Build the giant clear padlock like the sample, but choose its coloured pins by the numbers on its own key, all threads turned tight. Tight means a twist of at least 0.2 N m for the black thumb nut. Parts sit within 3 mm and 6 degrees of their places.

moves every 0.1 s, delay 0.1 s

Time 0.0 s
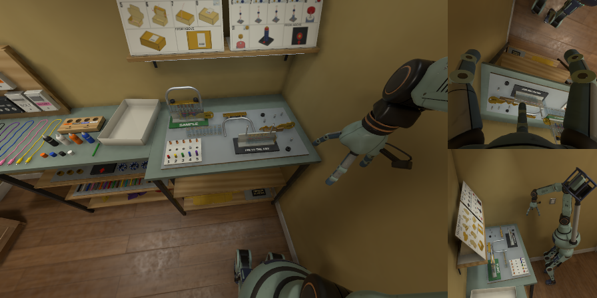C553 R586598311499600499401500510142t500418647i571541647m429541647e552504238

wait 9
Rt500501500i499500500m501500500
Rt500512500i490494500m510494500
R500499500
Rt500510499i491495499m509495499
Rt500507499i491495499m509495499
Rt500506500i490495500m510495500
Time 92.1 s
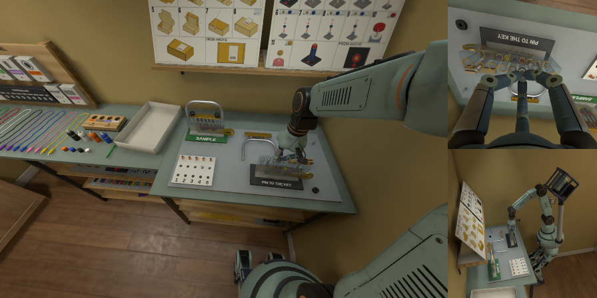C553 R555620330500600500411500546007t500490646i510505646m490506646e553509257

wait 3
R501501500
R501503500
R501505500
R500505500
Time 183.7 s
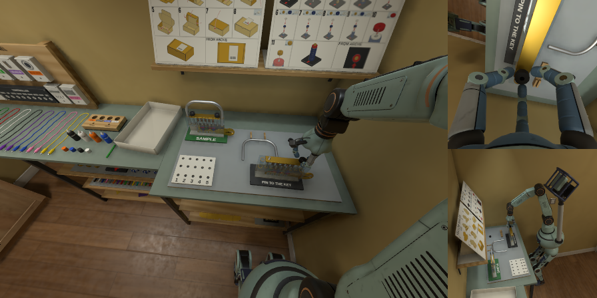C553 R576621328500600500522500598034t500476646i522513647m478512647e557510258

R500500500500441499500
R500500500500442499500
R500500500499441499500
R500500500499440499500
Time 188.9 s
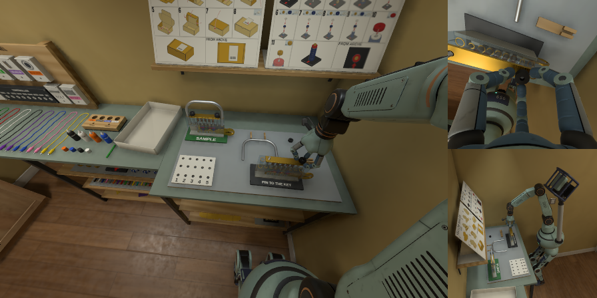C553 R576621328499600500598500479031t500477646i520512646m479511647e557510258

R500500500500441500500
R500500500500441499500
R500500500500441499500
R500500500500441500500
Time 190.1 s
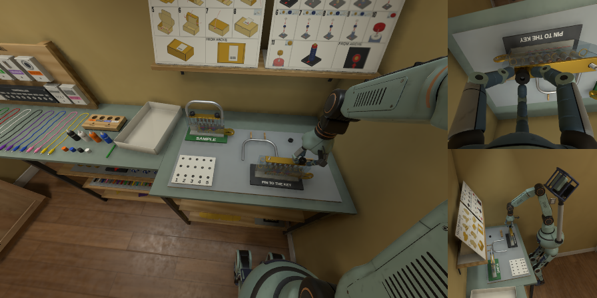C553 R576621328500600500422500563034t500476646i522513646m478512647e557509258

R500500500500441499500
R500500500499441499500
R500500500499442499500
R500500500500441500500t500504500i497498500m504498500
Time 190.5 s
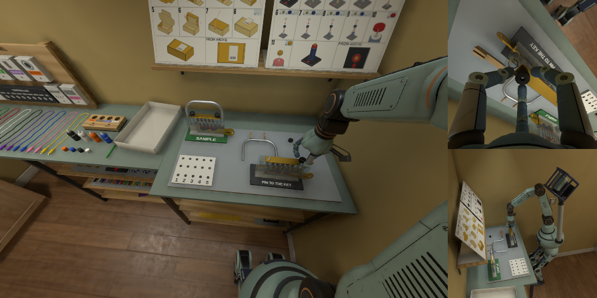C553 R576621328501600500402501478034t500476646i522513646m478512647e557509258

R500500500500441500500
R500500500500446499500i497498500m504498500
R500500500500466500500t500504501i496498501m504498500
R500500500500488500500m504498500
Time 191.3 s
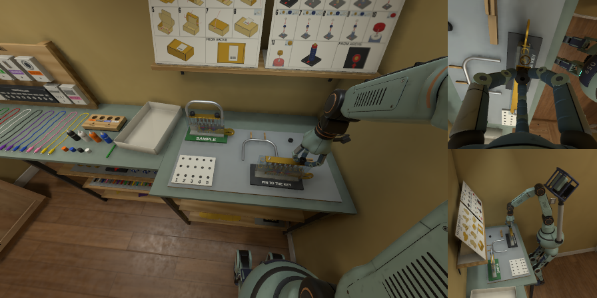C553 R576621328500600500452500412022t500481646i516509646m483509646e557509258

R501500500500547500500t500513494i483491490m519490489
R501500499500557501500t500514493i481490489m520489488
R500499499500558501500t500516492i479488487m522488486
R500499499500560500500t500518491i476487485m525486484
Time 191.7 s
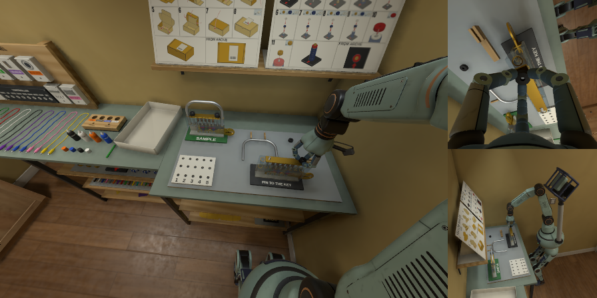C553 R576621328500600500407500462020t500482645i516509646m484509646e557510258

R499499499500560500500t500519490i475486484m526486483
R499499499500559500500
R499499499500559501500
R499499499501559501500
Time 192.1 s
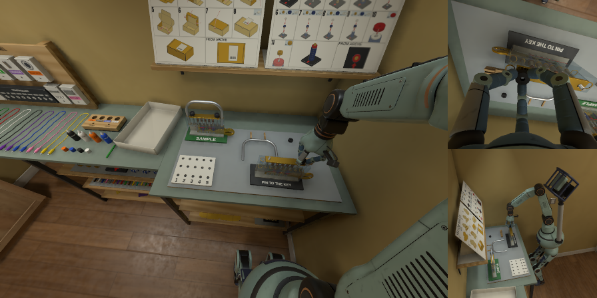C553 R576621328501600500413501549019t500483645i516509645m484508646e557510258

R499499499500559500500
R498499499500560500500
R498499500500560501500
R498499500501559501500
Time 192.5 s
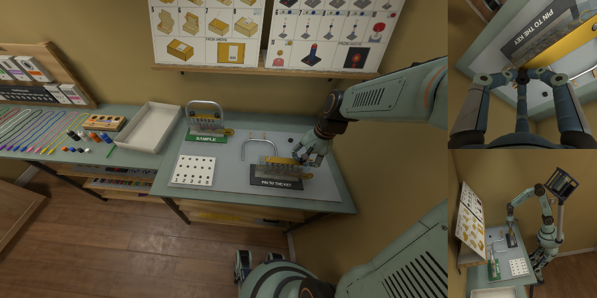C553 R576621328501600499485501599019t500483645i515509645m484508646e557510258

R498499500501559501500
R499499501500560501500
R499499501500560501500
R499499501500559500500
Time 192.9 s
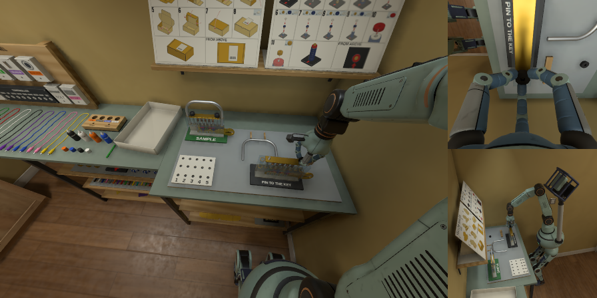C553 R576621328500600499575501566019t500483645i516509646m484508646e557510259

R499499501501559500500
R499499502501560500500
R500499502501559501500
R500499501501559501500
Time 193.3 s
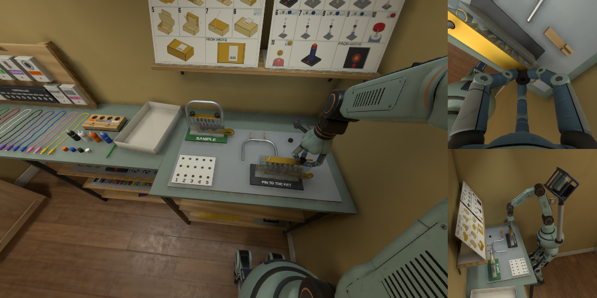C553 R576621328500600500600500493019t500483645i516509646m484508646e557510259

R500499501500559500500
R500499501500559500500
R501499501501559500500
R501499501501560500500
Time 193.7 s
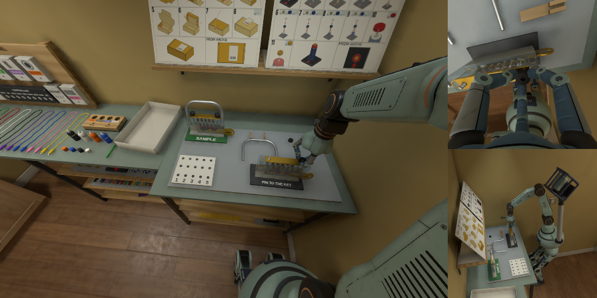C553 R576621328500600500557500418019t500483645i516509646m485508646e557510258

R501500500500555501500t500514493i480490488m521490488
R501500500500534501500t500505498i493496497m507496497
R500499500500506500500t500499500i501500500m499500500
R500499500500476499500t500497500i503501500m498501500
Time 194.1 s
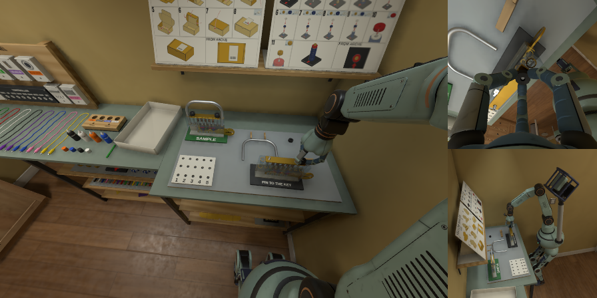C553 R576621328499600500498500400021t500482646i516509646m484509646e558510258

R500500500500453499500t500496500i503502500m497502500
R500500500500443500500
R500500499500441500500t500499500
R500500499500441499500t500499500i502501500m498502500
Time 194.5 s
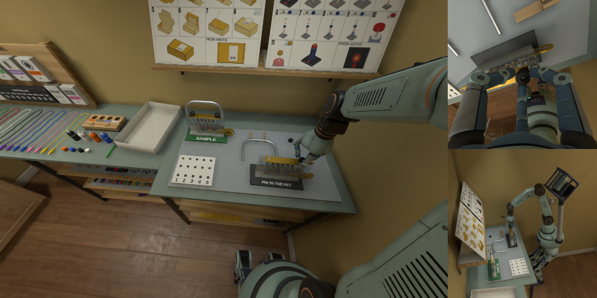C553 R576621328500600500563501422028t500478646i519511646m481511647e557510258

R500500500500441499500t500498500
R500500500499440500500t500497501
R500501500499440500500
R500501500500442500500
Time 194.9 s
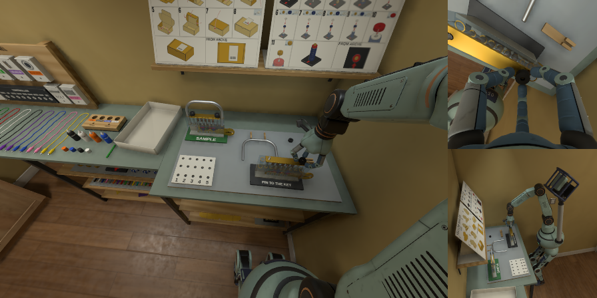C553 R576621328500600500600500501032t500476646i521512646m479512647e557510258

R500500500500442500500
R500499500500441499500
R500500500500441499500
R500500500500441500500
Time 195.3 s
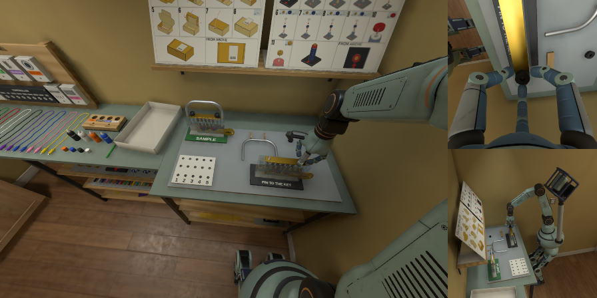C553 R576621328500600500562500579033t500475647i521512646m479512647e557510258

R500500500499442500500
R500500500500441499500
R500500500500441499500
R500500500500442499500
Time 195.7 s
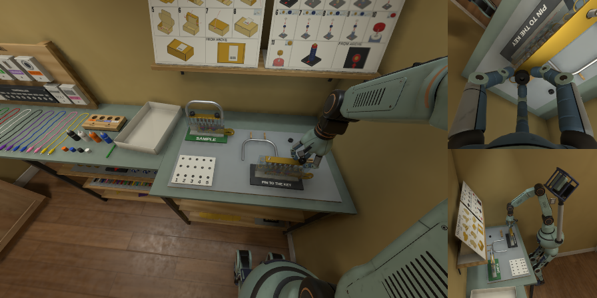C553 R576621328500600500478500597033t500475647i521512646m479512647e557510258

R500500500499441500500
R500500500499440500500
R500500500500442499500
R500500500500442499500
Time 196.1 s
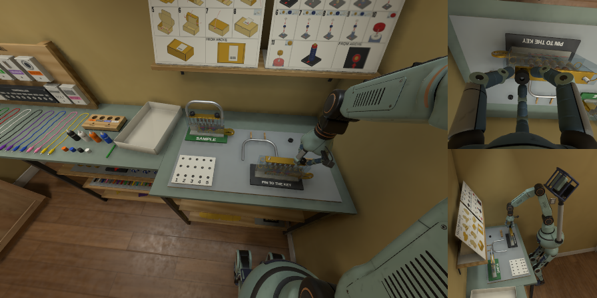C553 R576621328500600500410500544033t500475647i521512646m479512647e557510258

R500500500500441499500
R500500500500440500500
R500500500500440500500t500505500i497498500m504498500
R500500500500441499500
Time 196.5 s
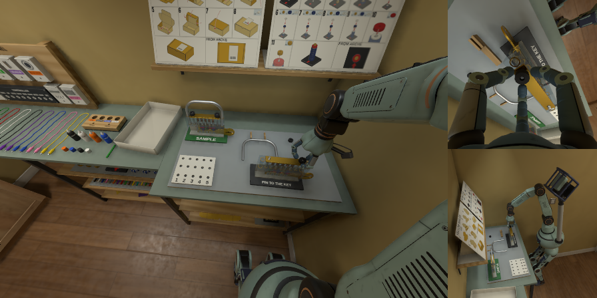C553 R576621328500600500409500458033t500475647i521512646m479512647e557509258

R500500500500445499500t500505500i497498500m504497500
R500500500500466500500t500504500i496498500m504498500
R500500500500488500500m503498500
R500500500500498500500t500508496i491495496m510495495
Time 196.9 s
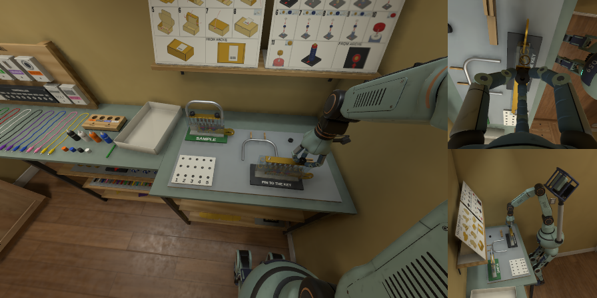C553 R576621328500600500452500412024t500481647i517511647m483510647e557509258

Rt500516492i482489489m520489488
Rt500519489i478486485m524487484
R500500500500504500500t500519489i478486485m524486484
R500499500500525500500t500521488i476484483m525485482
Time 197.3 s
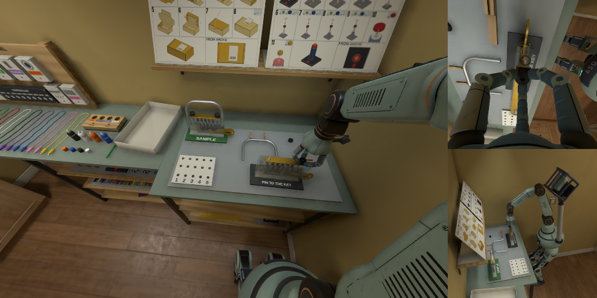C553 R576621328500600500452500412020t500483646i515510645m485509646e557509258

R500499500500547500500t500523487i474483481m527483480
R500499500500557500500t500524486i472482479m528482478
R500499499500559501500i471482478m528481477
R500499499501559501500m528481478
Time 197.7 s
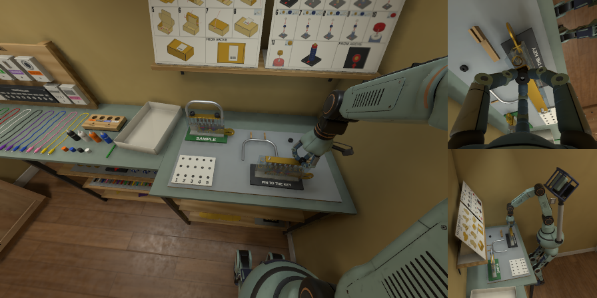C553 R576621328500600500407500463019t500483646i516509645m486510645e557510258

R500499499500560500500
R500499499500559500500
R500499499500558501500i473482479m528481478
R500499499500558501500
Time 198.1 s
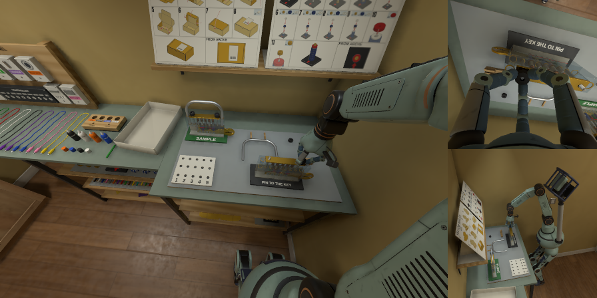C553 R576621328501600500413501550019t500483646i515509645m486509645e557510258

R500499499500560501500
R499499499500559500500
R499499499500560500500
R499499499501560501500
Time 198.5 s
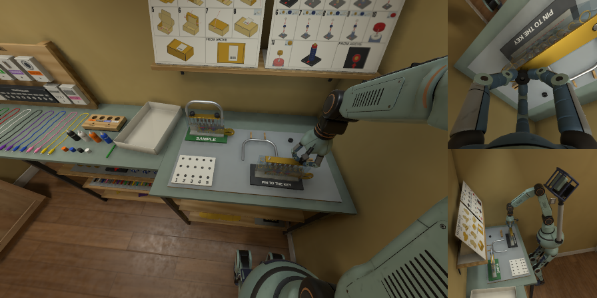C553 R576622328501600499484501599019t500483646i515509645m486509645e557510259

R499499499501559501500
R499499499500558500500m527480478
R499499499500559500500
R499499499501560501500
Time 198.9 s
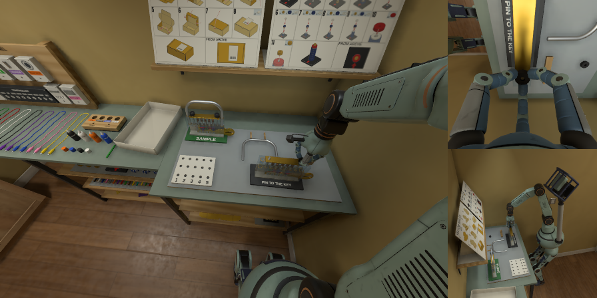C553 R576622328500600499568500574019t500483646i515509645m486509645e557510259

R499499500501559501500
R498499500500559501500
R498499500500559500500
R499499500500558500500
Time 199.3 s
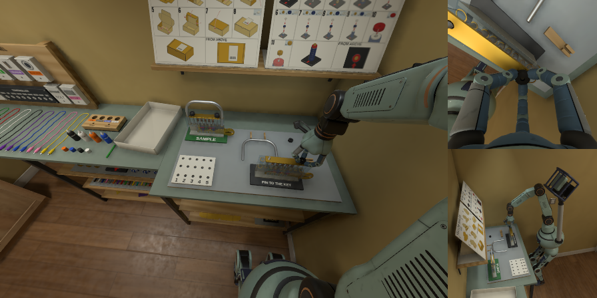C553 R576622328499600500600501493019t500483646i515510645m486509645e557510259

R499499500501560500500
R499499501501559500500
R499499501500559501500
R500499501500560501500
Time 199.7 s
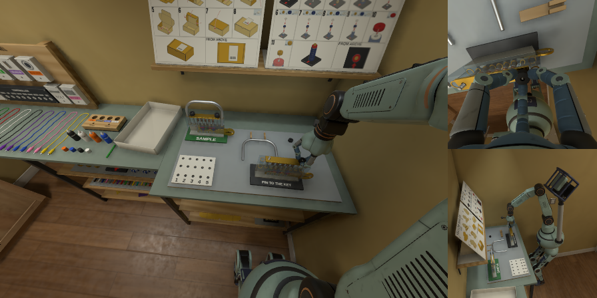C553 R576622328500600500557500418019t500483646i515509645m486509645e557510258

R500499501500555500500t500519490i479485485m521485485
R500499500500532500500t500507497i492495496m508494496
R500499500500506500500t500499500i501501500m499500500
R500499500500477499500t500497500i502502500m497501500
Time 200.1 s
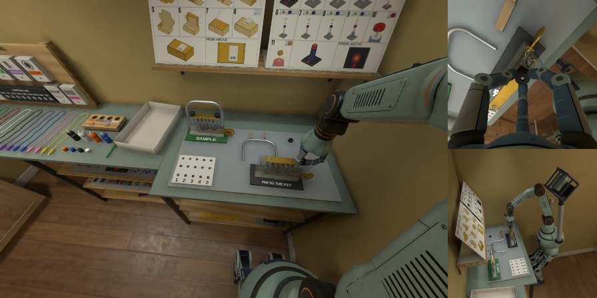C553 R576622328500600500499500400021t500482646i516510646m485510646e558510258

R500500500500455499500t500496500i503502500m497502500
R500500500500445500500
R500500500500444500500
R500500500500444500500t500498500i501500500m498501500
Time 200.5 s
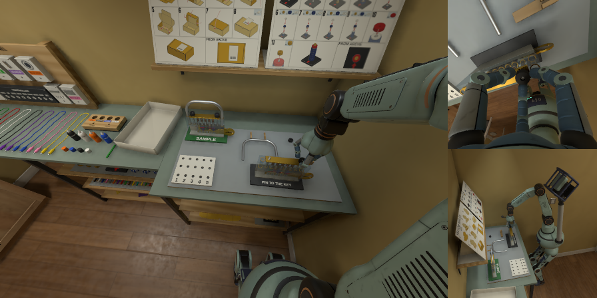C553 R576621328500600500561500421028t500478646i519512646m482511646e557510258

R500500499500444500500i502500500m497501500
R500500500500443499500t500498500
R500500500500445499500i502501501
R500500500499445500500
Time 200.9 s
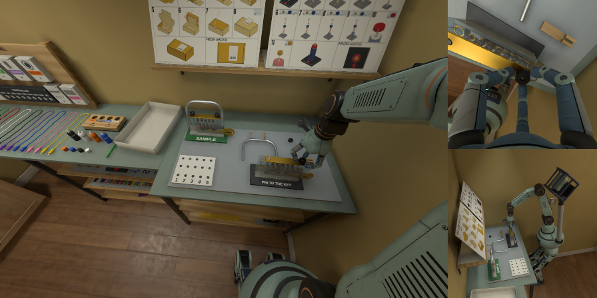C553 R576621328500600500600500505033t500476646i521512646m479512646e557510258

R500500500499444500500
R500500500500443500500
R500500500500443499500
R500500500500444499500
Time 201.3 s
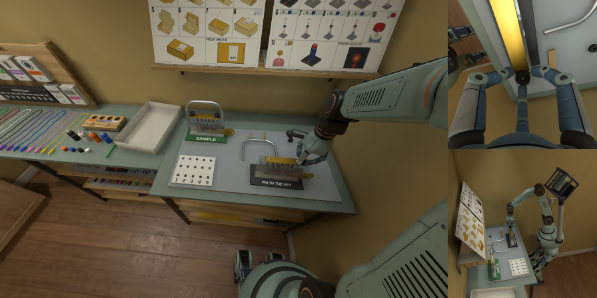C553 R576621328500600500570500571034t500475646i522513647m479513646e557510258

R500500500500444500500
R500500500500444500500
R500500500500444499500
R500500500499443499500
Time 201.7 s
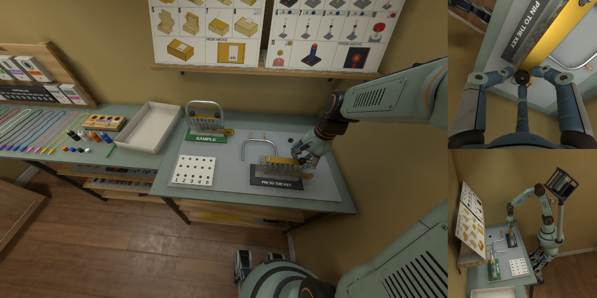C553 R576621328500600500493500600034t500475646i522513647m479513646e557510258

R500500500499444499500
R500500500500444500500
R500500500500444500500
R500500500500444499500
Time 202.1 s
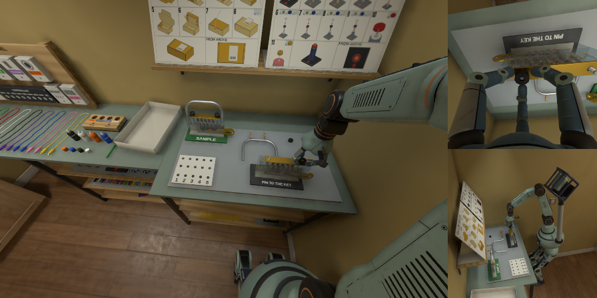C553 R576621328500600500414500551034t500475646i522513647m479513646e557510258

R500500500500445499500
R500500500500444500500
R500500500500444500500t500505500i495497500m504497500
R500500500500444499500t500504499i496498498m502498499
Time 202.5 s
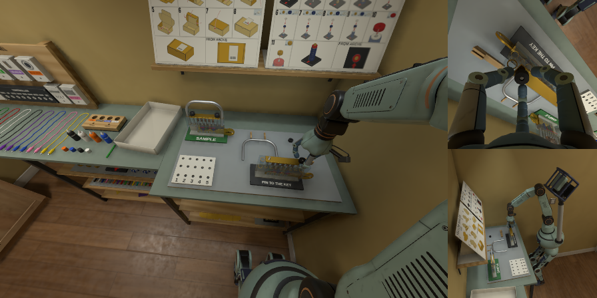C553 R576621328500600500402500479033t500475646i522513647m479512646e557509258

R500500500500447499500t500512495i483490492m516491493
R500500500500466499500t500504501i496498501m503498501
R500500500500489500500t500499501i501500501m500501501
Rt500511495i486491492m515492492
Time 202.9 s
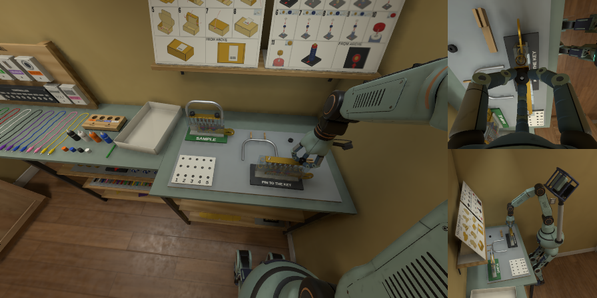C553 R576621328500600501432501427023t500480646i516510646m483509646e557509258

Rt500524485i472482477m529483477
Rt500529481i467479470m534480470
Ri468480472m532480472
R500499500500513500500m531480473
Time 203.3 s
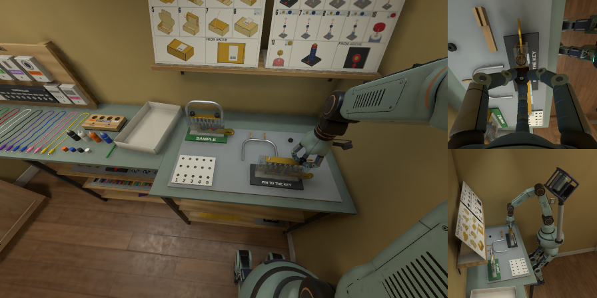C553 R576622328500600500432500427018t500482645i514509644m486509644e557509258

R500499500500537500500
R500499500500552500500i469479473
R500499500500557501500
R500499500500558501500
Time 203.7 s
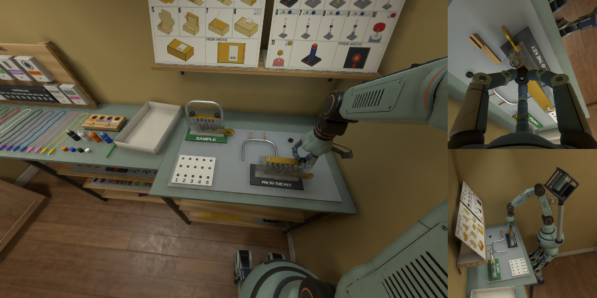C553 R576622328501600500403501476018t500482645i514509644m486509644e557510258

R500499500500558500500
R500499500500558500500
R500499500501557501500
R500499500501558501500
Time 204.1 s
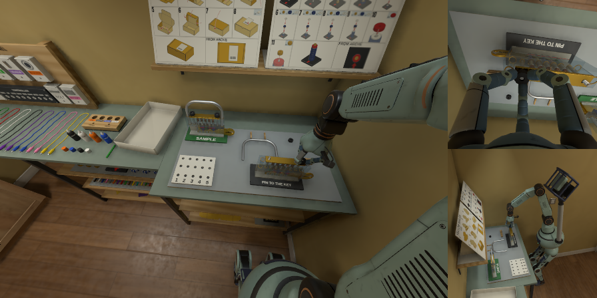C553 R576622328501600500420501559018t500482645i514509644m486509644e557510259

R500499499500557501500
R500499500500558501500
R500499500500559500500
R500499499500558500500
